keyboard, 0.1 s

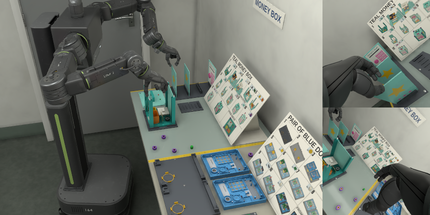R -39 779 1217, 0 100 0, 90 0 44, 61, tips 13 2 104, 20 77 105, 5 76 105, -9 34 55, -18 33 50. L 50 903 1691, 10 100 2, -97 10 -21, 19, tips 12 -24 105, 20 -55 105, 6 -55 105, -8 -34 55, -18 -33 50. Base. Camera 1092, -1 58 82, 100 2 0

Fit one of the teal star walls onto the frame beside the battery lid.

R> x1 L> d1 f6 s1
